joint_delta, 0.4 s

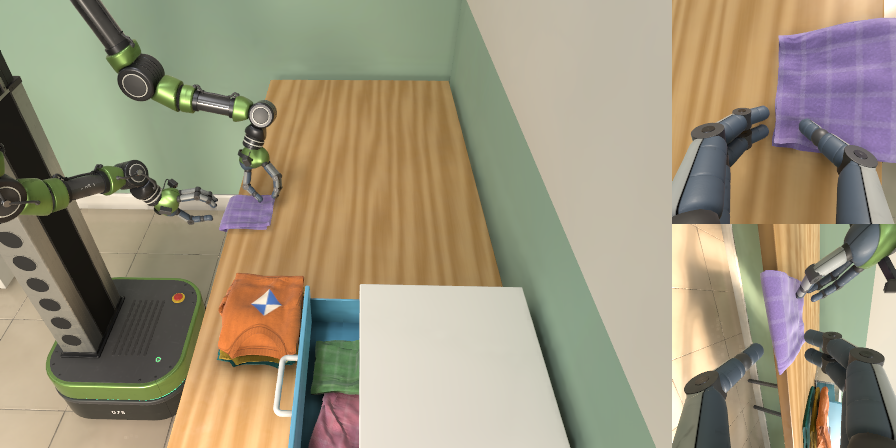R joints -58 -16 87 -27 -53 65, 393 16 803, 93 13 -35, 35 0 94, 45, tips 0 -32 146, 12 30 147, -12 30 146. L joints -4 16 64 23 -100 -11, 551 82 806, 31 -48 -82, -93 1 -36, 32, tips 0 25 145, 12 -24 147, -12 -24 147. Torso joints 723. Base. Camera 804 -1090 1765, -3 74 -67, 100 3 -1

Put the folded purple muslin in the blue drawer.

R489543419454525563499i500500500m500500500 L500499500500501500502t500502501i500500500m500500500 B500500500
